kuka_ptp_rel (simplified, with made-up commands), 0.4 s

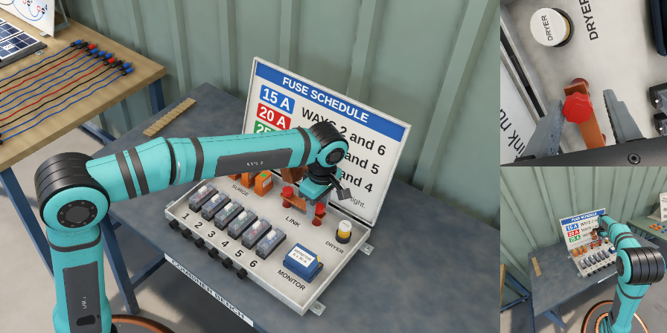R joints 46 5 99 0 76 -111, 506 -462 62, 0 0 -100, -91 42 0, 44. Camera -330 -598 1032, 67 26 -70, 35 -94 -1

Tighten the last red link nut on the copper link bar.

PTP_REL {A1 1.80, A2 -1.47, A3 1.64, A4 0.07, A5 -0.21, A6 -1.91}
GRIP(43.7)
